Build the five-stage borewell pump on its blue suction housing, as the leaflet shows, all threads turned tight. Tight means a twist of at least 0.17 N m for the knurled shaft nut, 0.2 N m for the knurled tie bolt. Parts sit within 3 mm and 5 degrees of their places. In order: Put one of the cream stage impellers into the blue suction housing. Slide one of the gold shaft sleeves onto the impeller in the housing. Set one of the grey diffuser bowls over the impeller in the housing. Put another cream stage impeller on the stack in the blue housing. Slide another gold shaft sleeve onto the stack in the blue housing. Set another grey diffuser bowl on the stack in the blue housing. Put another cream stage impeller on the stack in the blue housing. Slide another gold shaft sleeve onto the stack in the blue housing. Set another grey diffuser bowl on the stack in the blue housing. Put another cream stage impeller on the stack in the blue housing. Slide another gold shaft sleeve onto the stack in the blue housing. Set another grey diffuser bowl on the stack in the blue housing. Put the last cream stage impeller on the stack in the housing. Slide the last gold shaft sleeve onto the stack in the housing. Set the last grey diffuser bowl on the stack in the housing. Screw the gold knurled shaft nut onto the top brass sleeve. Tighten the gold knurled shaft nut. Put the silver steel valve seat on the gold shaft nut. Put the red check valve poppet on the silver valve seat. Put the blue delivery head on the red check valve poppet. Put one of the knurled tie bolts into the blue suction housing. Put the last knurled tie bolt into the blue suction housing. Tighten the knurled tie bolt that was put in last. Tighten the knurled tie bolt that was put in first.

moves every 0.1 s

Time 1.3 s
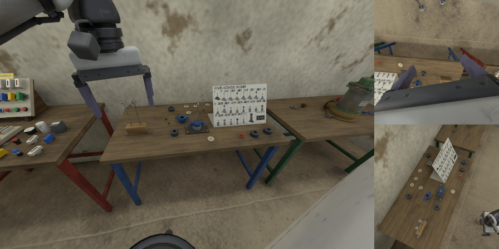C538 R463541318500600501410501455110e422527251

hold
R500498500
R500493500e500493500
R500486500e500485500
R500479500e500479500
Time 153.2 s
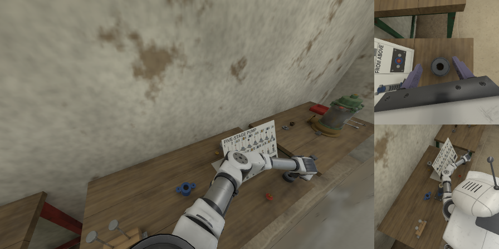C538 R656669355543582538566500425075e544600317

R503515498
R503521498
R502521499
R500519499
R500514500
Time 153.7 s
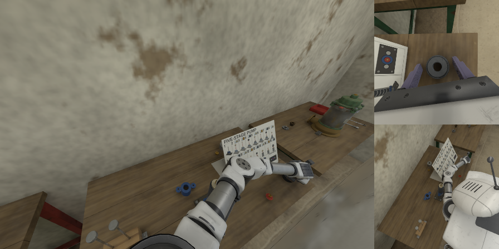C538 R657678354543582538566500425075e546605314

R500507500
hold
R500500500
R500500500500500500460
R500500500500500500460
R500500500500500500460
hold
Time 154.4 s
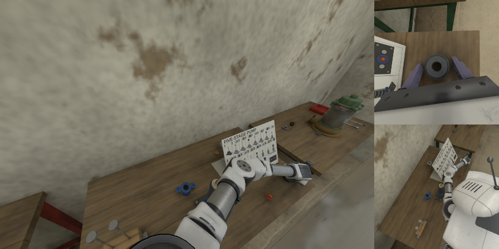C538 R657680354543582538566500425065e547606314

R500500500500500500460
R500500500500500500490
R500500500500500500490
R500500500500500500490
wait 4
R496489499
R490479497
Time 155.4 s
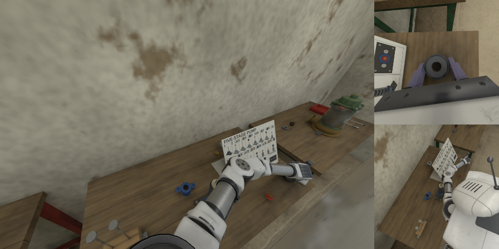C538 R656679354543582538566500425057e546606314

R476472494500502500500
R463473490499504500500
R454474488499505500500
R452474487499505500500e447482527
R452474486500506500500e449481522
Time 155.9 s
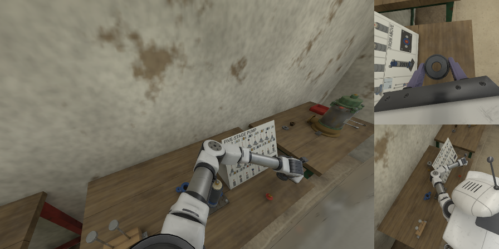C538 R636664348546581535561500421057e523598329

R453474486499506500500e448480518
R452476486499506501500e448482514
R452475486499506501500
R453474485500507501500
R454474485500508500500
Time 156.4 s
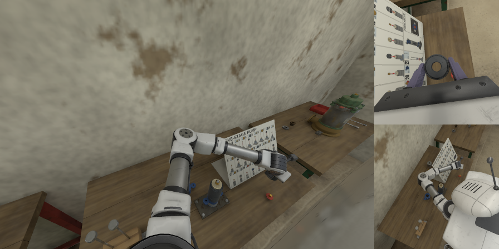C538 R612650341549582530551500414057e497587335

R454474486499508500500
R453474486499508500500
R453473485500509501500e448476493
R454473485500510501500e450474489
R455473485499511500500
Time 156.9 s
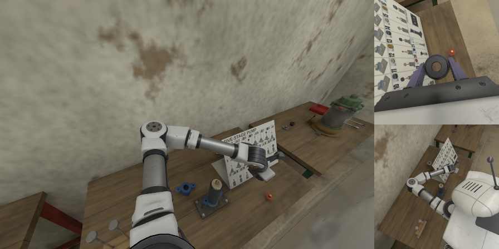C538 R588636333553582522538501407057e471577333

R454474485499512500500
R454472486499513500500
R453473486500513500500
R453474486500514500500
R452476486499514500500
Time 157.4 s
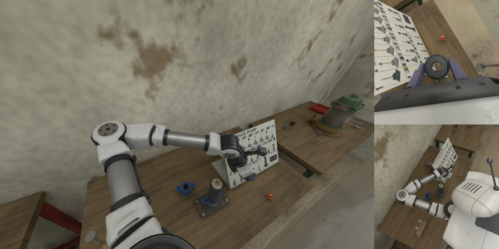C538 R564623326557582510516501401057e444568319

R451479486499515500500
R449483486499516500500
R448490487500516500500
R450496488500515500500
R460502490499512499500
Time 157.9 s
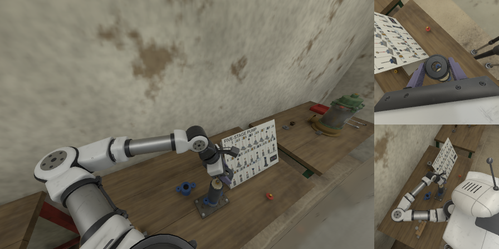C538 R539617319557582495490501400057e420575298

R473506493499508500500
R486505497
hold
hold
hold
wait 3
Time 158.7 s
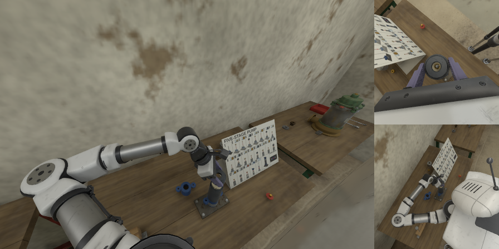C538 R534619317557582492486500401057e416579292

R502508502
R504517504
R504525504
R502528502
R500523500
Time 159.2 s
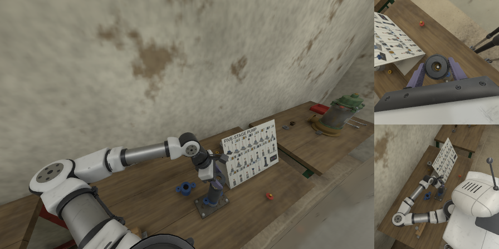C538 R535628319557582492486500401057e417583293

R500515499
R500510500
R500508500
hold
R500501500
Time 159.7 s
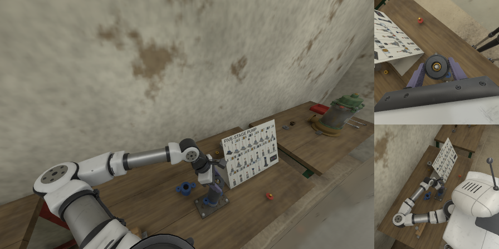C538 R535633319557582492486500401057e417585293

hold
hold
hold
R500501500500501500515
hold
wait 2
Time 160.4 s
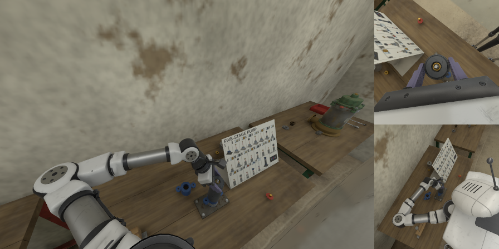C538 R535633319557582492485501401064e417586293

hold
hold
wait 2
R495488501500499500500
R489476503500498500500
R485473511500492502500
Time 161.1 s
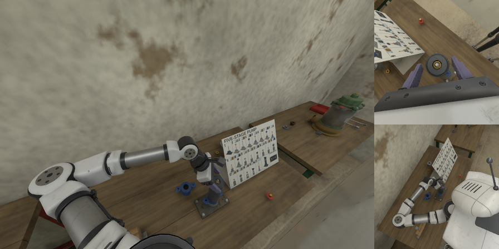C538 R533629319557582492486500401072e415583291

R485478520500485503500
R486484528500481504500
R488487532500481504500
R490490535500481505500
R492492536499481504500
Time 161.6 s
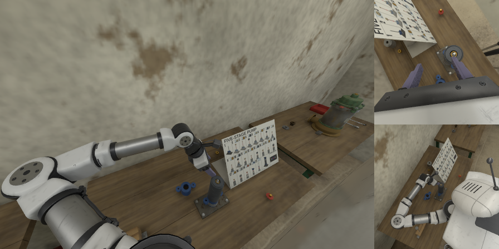C538 R526620333551586508516500401072e415572289

R492494536499480504500
R493496535499480504500
R494497534499481504500
R495499534499481504500
R496500534499481504500
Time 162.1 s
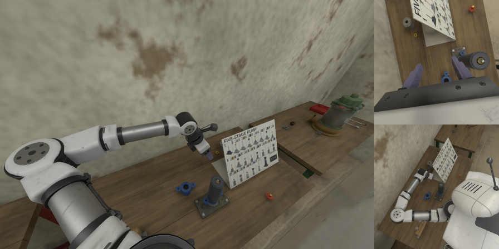C538 R523618351540589522548500413072e420561294

R497501533498481504469
R498501532498481504500
R498502530498480503500
R499503529498480503500
R500504528497481503500
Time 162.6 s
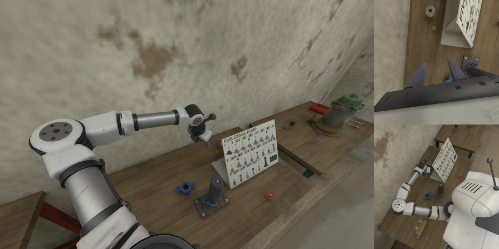C538 R522619367525592529575500434046e430554303

R501505526497481503500
R502506525497481503500
R502507523497481502500e520507520
R504508522497481502500e518515521
R504510520496481502500e520513520
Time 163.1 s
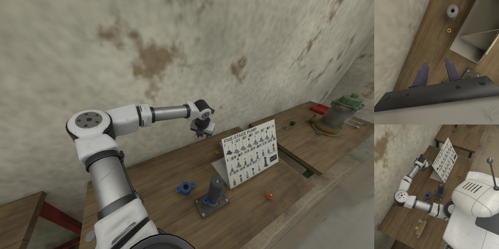C538 R523623379512595529593500463041e440555313

R505510519496481502500
R506510518497481501500
R507511516497481501500
R508513515496481500500
R510514513496481500500
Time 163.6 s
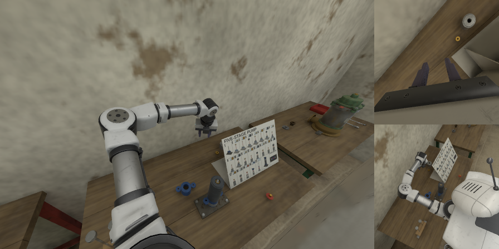C538 R526628388501597524600500496041e452558322

R511515512496481500500
R511516510496481500500
R512518509496481499500
R512519508496481499500
R514520507497481499500
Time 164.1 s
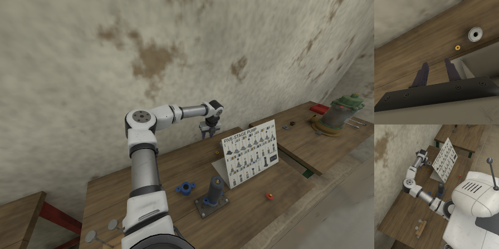C538 R532637393495599515596500530041e465564329

R515521506497481499500
R516524504497481498500
R517525504497481498500
R518528503497481498500
R520529503497481497500
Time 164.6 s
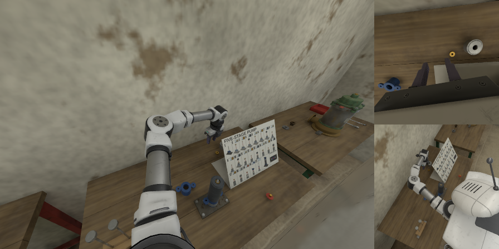C538 R540649396494600507580500560041e477573333

R521532503497481497500
R521534504497481497500
R522538505498481497500
R522539507499482497500
R519534507499486498500
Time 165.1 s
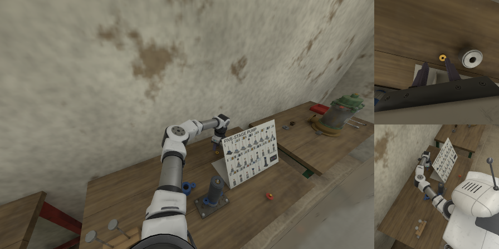C538 R551667398498600501556500583041e491586335

R513525506499490498500
R507513503500494499500
hold
hold
hold
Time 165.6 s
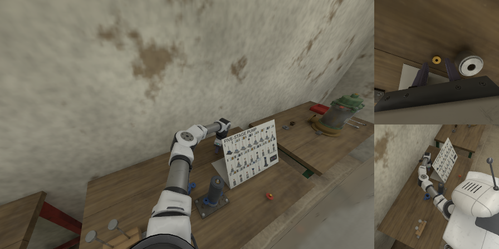C538 R555674400500600500547500588041e497591335

hold
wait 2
R500508500
R501517500
R501521499
R501517500
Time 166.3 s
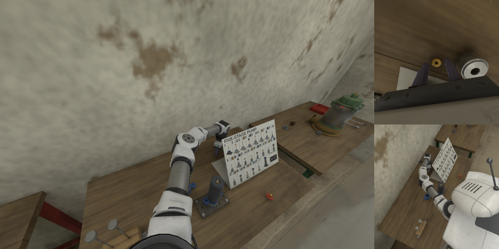C538 R555679399500600500547500588041e498594334

R501510500
hold
hold
R499500500500500500460
hold
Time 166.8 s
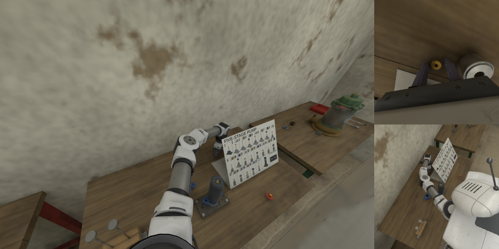C538 R555682400500600500547500588040e499596334

hold
hold
hold
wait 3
R497488499
R492475497500501500500
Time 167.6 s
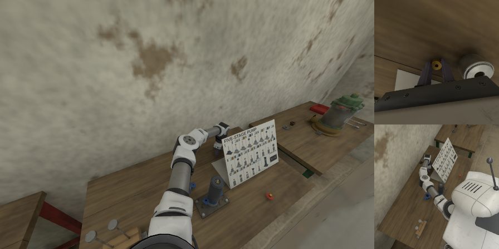C538 R555681399500600500547500588024e498595334

R481464494500502500500
R471461489500503500500
R465458487500503500500
R465457486499503500500
R469456485
